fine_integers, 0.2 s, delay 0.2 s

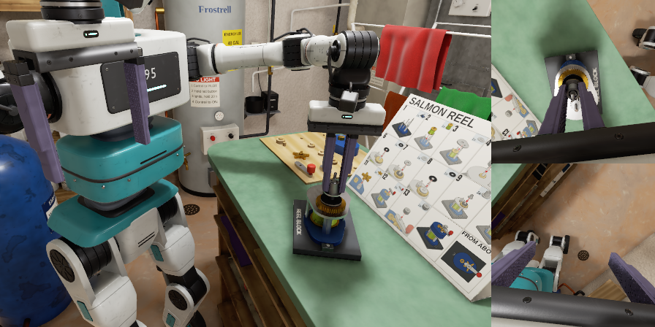R 297 -226 290, 0 0 -100, 0 -100 0, 128. L 535 107 149, 0 0 -100, -92 -40 0, 20. Base. Camera 670 -462 476, -46 76 -45, 85 52 1
29698,-22563,29016,-31407,9,-10,12800,53515,10708,14859,-26275,17212,-42,1998,0,0,0

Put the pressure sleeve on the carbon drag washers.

29682,-22566,29021,-31410,9,-11,12800,53508,10726,13271,-26278,17220,-54,5998,-20,2,-2
